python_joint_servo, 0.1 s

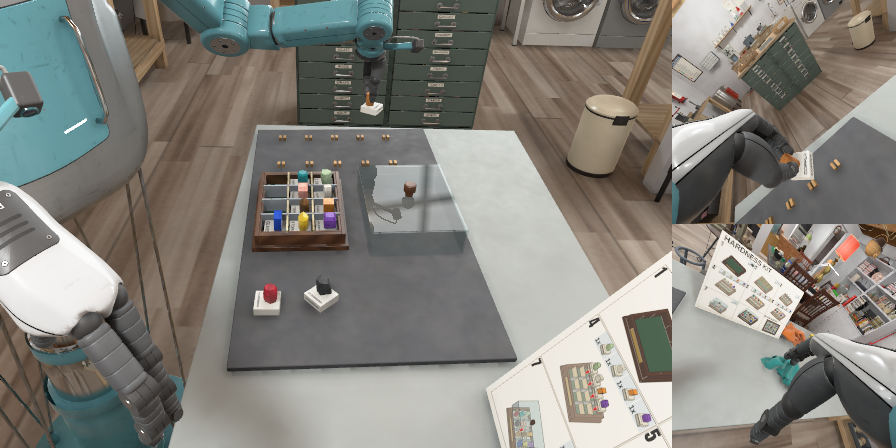R joints 49 33 -36 118 33 -103 45, 484 -190 295, 0 0 -100, 100 0 0, 96, tips 15 -12 123, 21 106 124, 4 106 125. L joints -4 43 27 88 4 -105 93, 246 671 118, 0 1 -100, 53 -85 -1, 12, tips 16 -35 123, 21 -60 125, 4 -62 124. Torso joints 456. Base. Camera 721 -289 584, -40 68 -62, 85 52 2
right.servo_j([0.854, 0.577, -0.630, 2.063, 0.582, -1.804, 0.793])
right.gripper.move(0.096)
right.move_thumb(0.015, -0.012, 0.123)
right.move_index(0.021, 0.106, 0.124)
right.move_middle(0.004, 0.106, 0.125)
left.servo_j([-0.070, 0.751, 0.466, 1.537, 0.064, -1.832, 1.617])
left.gripper.move(0.012)
left.move_thumb(0.016, -0.035, 0.123)
left.move_index(0.021, -0.060, 0.125)
left.move_middle(0.004, -0.062, 0.124)
torso.move(0.456)
base.move(0.000, 0.000, 0.000)

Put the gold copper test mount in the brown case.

right.servo_j([0.853, 0.578, -0.630, 2.064, 0.582, -1.804, 0.793])
left.servo_j([-0.168, 0.744, 0.459, 1.691, 0.124, -1.732, 1.468])
left.gripper.move(0.000)
left.move_thumb(0.017, -0.040, 0.122)
left.move_index(0.020, -0.055, 0.124)
left.move_middle(0.005, -0.061, 0.124)
